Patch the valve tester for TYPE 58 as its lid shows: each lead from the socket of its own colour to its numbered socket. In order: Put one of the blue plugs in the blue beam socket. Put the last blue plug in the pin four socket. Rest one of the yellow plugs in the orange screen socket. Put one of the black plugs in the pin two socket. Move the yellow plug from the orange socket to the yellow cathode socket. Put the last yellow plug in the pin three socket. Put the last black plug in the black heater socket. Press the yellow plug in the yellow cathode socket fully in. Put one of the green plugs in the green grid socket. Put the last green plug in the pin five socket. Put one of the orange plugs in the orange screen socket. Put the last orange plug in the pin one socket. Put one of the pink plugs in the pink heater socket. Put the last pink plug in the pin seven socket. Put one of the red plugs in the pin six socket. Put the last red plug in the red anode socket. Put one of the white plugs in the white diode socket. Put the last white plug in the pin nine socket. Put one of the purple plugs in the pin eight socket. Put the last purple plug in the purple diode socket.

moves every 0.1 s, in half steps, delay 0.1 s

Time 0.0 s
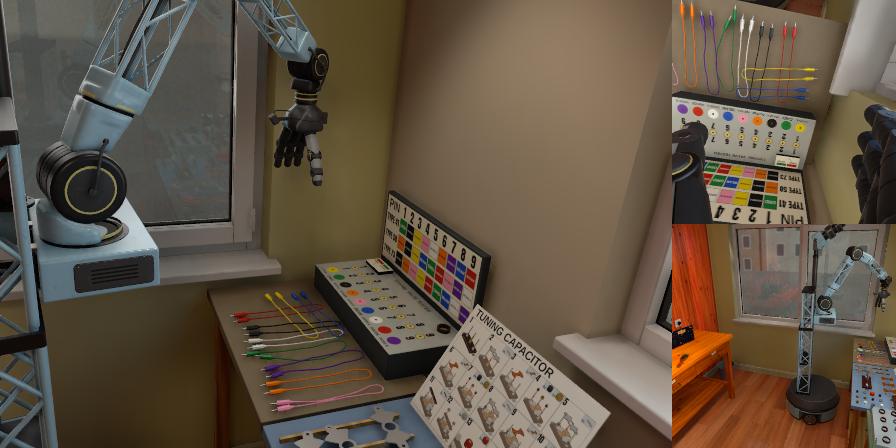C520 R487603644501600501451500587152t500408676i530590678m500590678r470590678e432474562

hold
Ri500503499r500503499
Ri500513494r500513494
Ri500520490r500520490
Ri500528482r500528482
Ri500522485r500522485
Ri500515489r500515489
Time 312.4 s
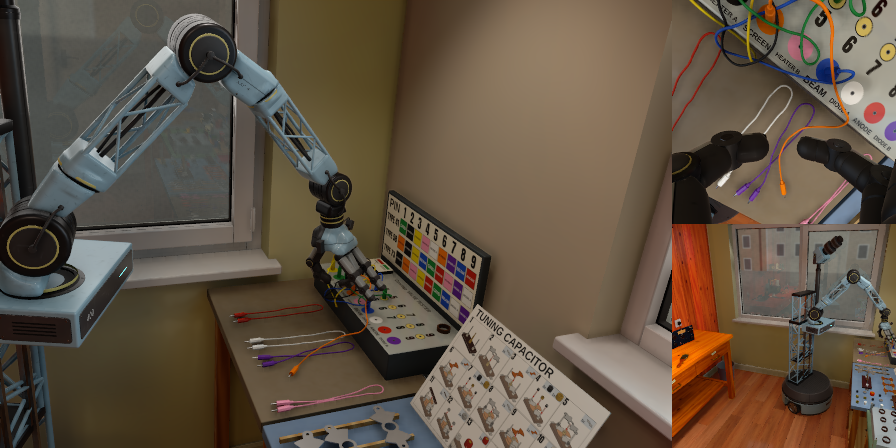C520 R514672608513599507585493448024t500474658i530623659m500522660r470625657e436523558

R455536398504472501500t500501498i500501499m500495498r500499501
R458544400504472501500t500500499i500502498m500499500r500499500e513502409
R458556403504474501500m500499500e520514413
R460564407503474500500t500503499i500500499m500496499r500499501e526522418
R462568414503476500500t500502501i500503497m500501501r500505496e530528423
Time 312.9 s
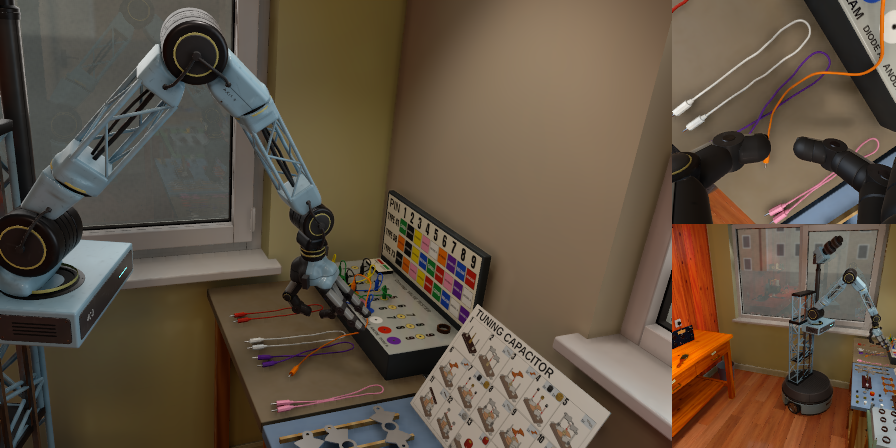C520 R503683581511598514596494471020t500475657i530622659m500519659r470621660e438521536

R464568418503478500500i500504496r500505496
R471560429503482500500i500505496m500503501
R475550443503484500500i500505496
R482534459501490498500
R488522474501494498500i500501499
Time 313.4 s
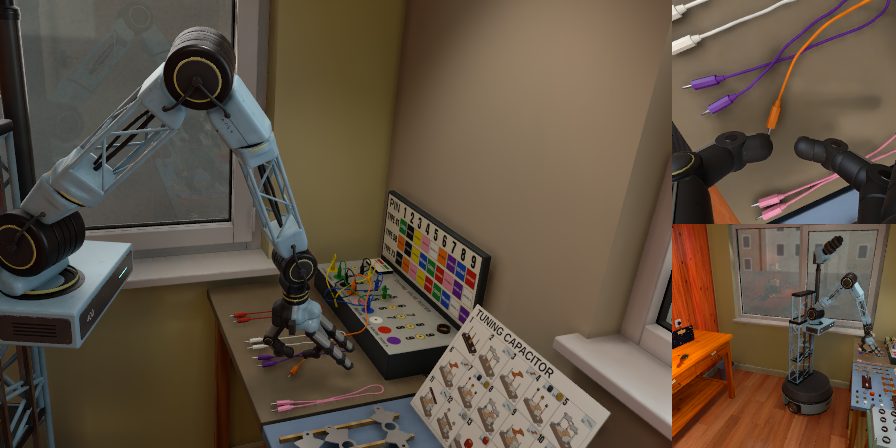C520 R494699562508598518599493490019t500477658i530623658m500520660r470624657e445529518

R495510488i500501499
hold
R500500500i500502498
hold
hold
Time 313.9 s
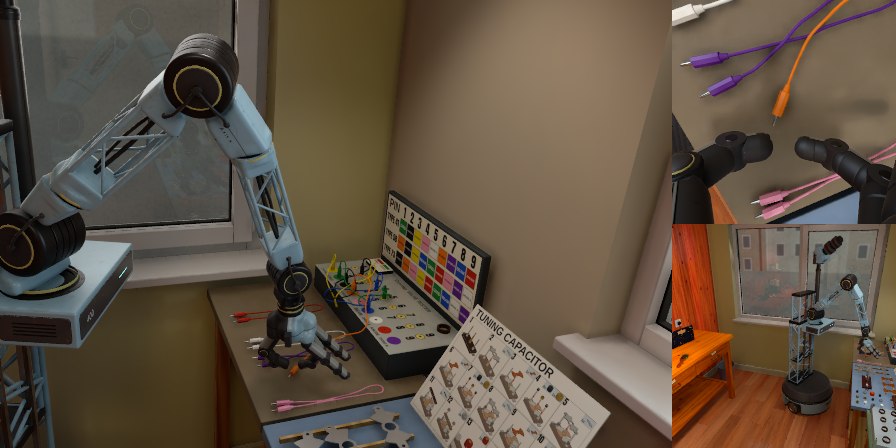C520 R493702558509598519599493493020t500477658i530623659m500520660r470625657e446531515

hold
R501504511494500501500i500503497
R502510523488498498500
R503512531484498497500
R503512531483498499500e505498603
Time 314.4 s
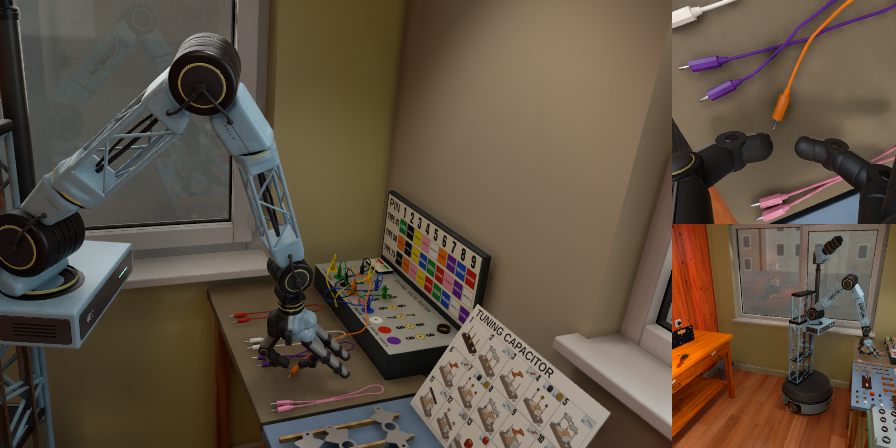C520 R493704561509599514599492494020t500477658i530623659m500520660r470625657e447530528

R504512529483498499500e504502599
R504516529484498497500e502506598
R504522527487498497500
R502526520488500498500
R501526508
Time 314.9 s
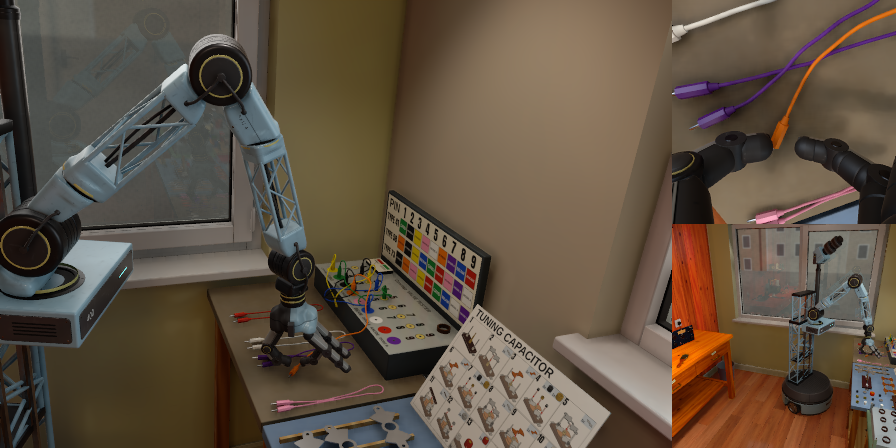C520 R494707568510599503599490496020t500477658i530622659m500520660r470625657e449532546

R500522503
R500516497
R498510499
R500504500t500501500i500502498m500498500
Rt500504501m500495500
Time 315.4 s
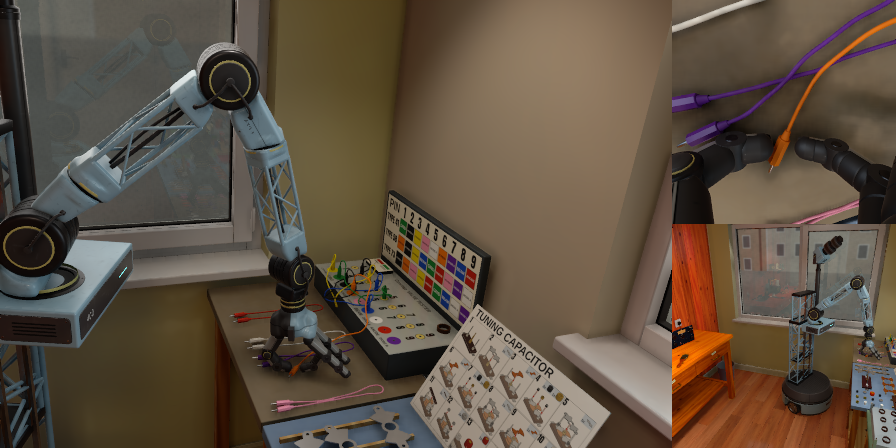C520 R494712569510599500599490496019t500478657i530622659m500520660r470625657e451535553

hold
Rm500495500
Rt500503501m500495500
Rt500503501m500495500
Rt500500499m500497498r500499501
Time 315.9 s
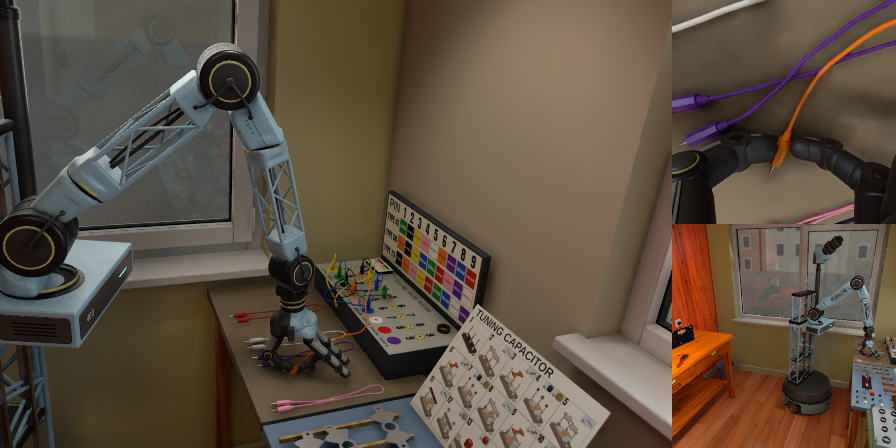C520 R494712569510599500599490496010t500482657i530621660m500515660r470625657e451535553

Rt500504497i500500499m500490493r500496503
Rt500509494i500496503m500483488r500493506
Rt500510494i500493505m500482489r500493506
Rt500511495i500494505m500483491r500492506
R500498500t500511495i500496503r500492506
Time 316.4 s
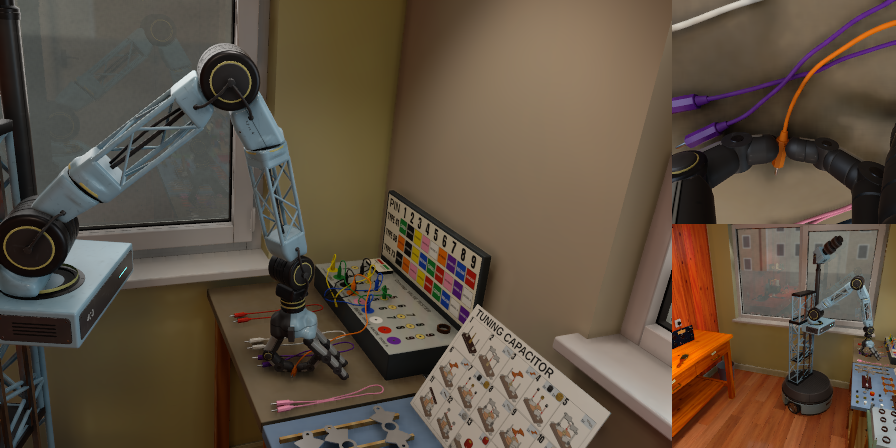C520 R494713569510599500599490496005t500483656i530614666m500511658r470619662e451535554

R500494500t500512495i500498501m500483491r500492506
R500486500r500492505
R498476499t500511494i500498501r500492505
R498464499i500496503m500482489
R500458500i500494503r500493504
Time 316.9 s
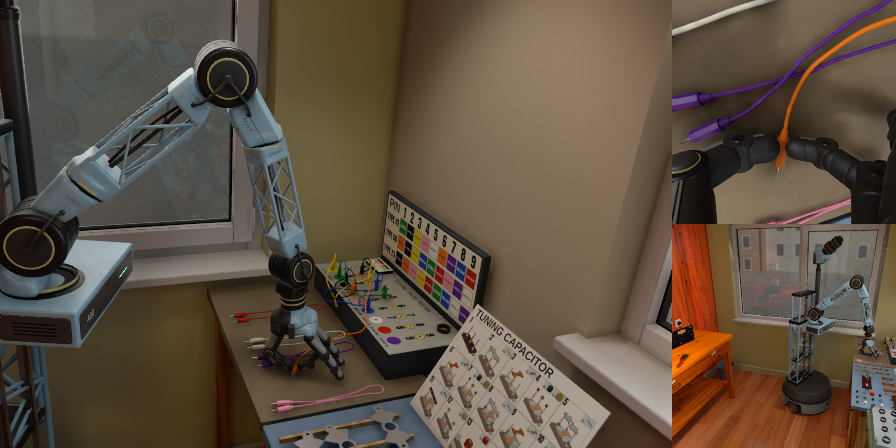C520 R494709569510599500599490496004t500484657i530608670m500512659r470606671e448532552

R502460501i500496502
R500472500i500499500
R500484500i500497501r500497501
hold
Ri500495503r500498501
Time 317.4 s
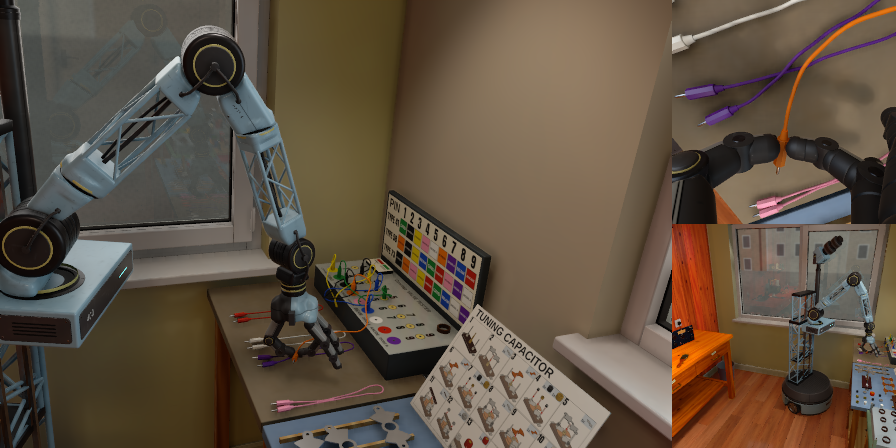C520 R494701569511599500599489496004t500484657i530603673m500512659r470600674e444527549

Ri500495502r500496501
hold
R504496501503506500500
R512492505507514501500t500511493i500498501
R519484508512528505500
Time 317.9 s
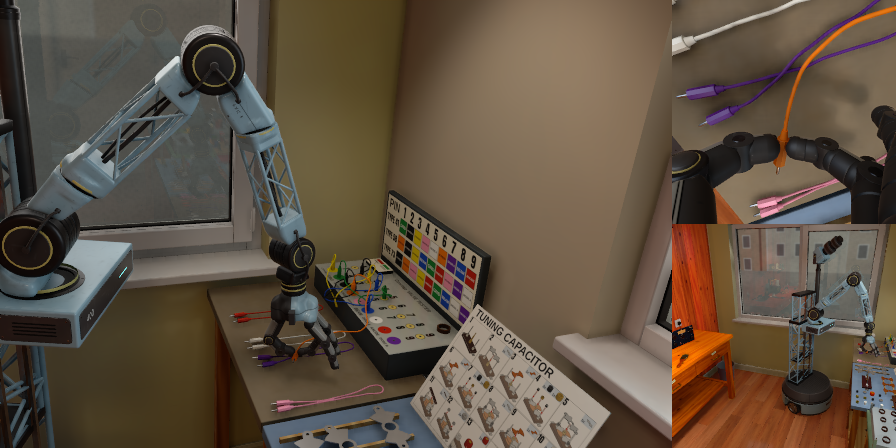C520 R494701569510599501599490493004t500484657i530596676m500512659r470594676e444527547

R528478510518540507500
R537470515524554509500
R544466519528564507500
R546464520527568505500
R545464521525568498500
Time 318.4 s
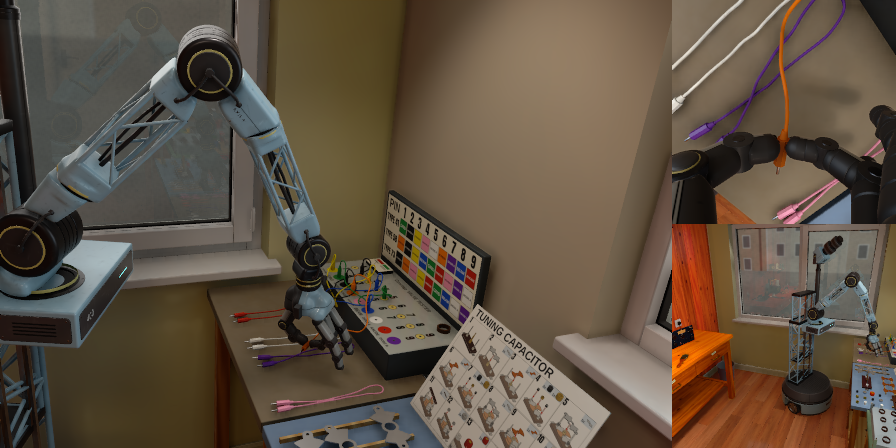C520 R503694573508599515586501450004t500484657i530595676m500512659r470594676e445527532

R544462519523568491500
R543464517520566485500
R538466516517560480500
R536472517512556476500
R531474516508550475500
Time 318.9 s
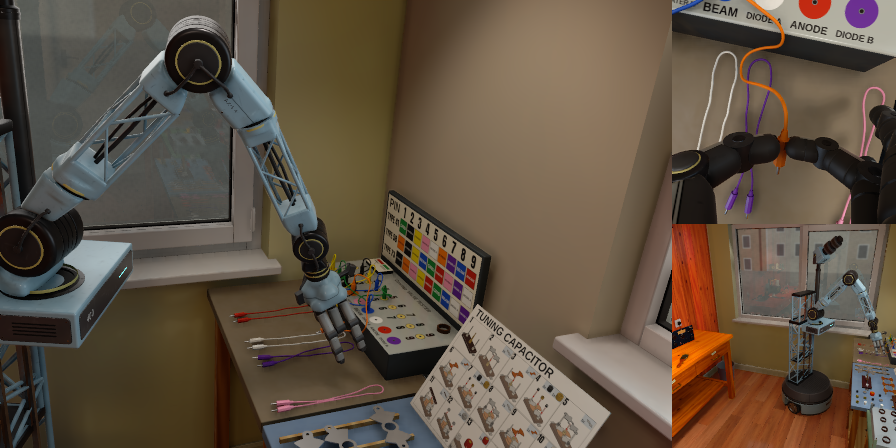C520 R514685578527593523549507413004t500484657i530595677m500512659r470594676e440523534

R527478515505544478500
R525478513502540478500e475490580
R527478512503542474500e476494582
R531474513503546468500e478500586
R534472515502544463500e484508585
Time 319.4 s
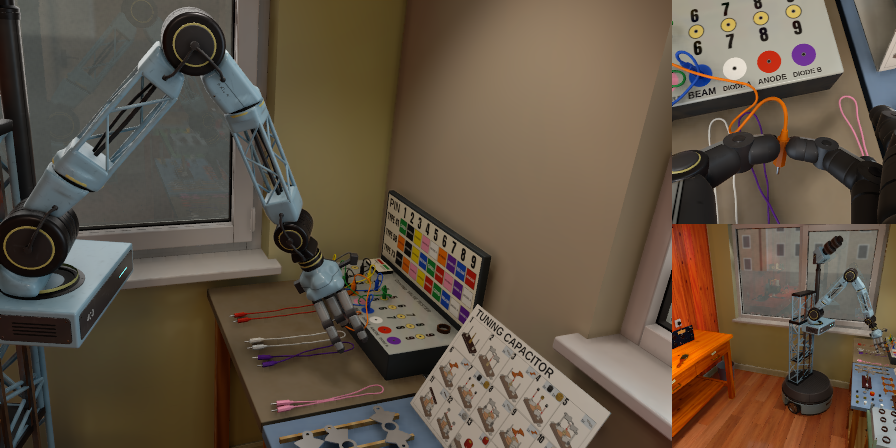C520 R522679581553584512511507401004t500484657i530594677m500512659r470594676e434520552

R536472517500540459500e493518583
R539470519496532455500
R543468520488524451500
R542468522481518448500
R545472521475512445500
